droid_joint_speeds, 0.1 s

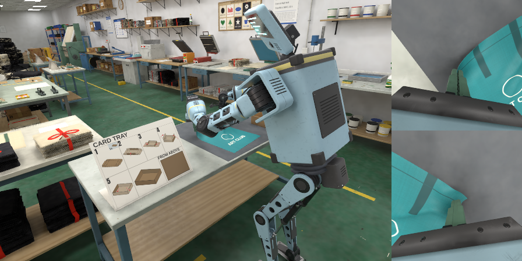R joints 90 11 -81 50 -108 78 -9, 620 -107 816, 4 4 -100, 75 -66 0, 0. L joints 71 13 -37 67 -139 98 168, 605 156 855, 6 -12 -99, -66 -75 5, 2. Torso joints 456. Base. Camera -525 1073 1474, 71 -58 -40, -64 -76 -5

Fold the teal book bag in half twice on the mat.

[0.00, 0.00, 0.00, 0.01, 0.00, 0.00, 0.01, 1.00, 0.00, 0.00, 0.00, 0.01, 0.00, 0.00, 0.00, 0.97, -0.001, 0.000, 0.000, 0.00]
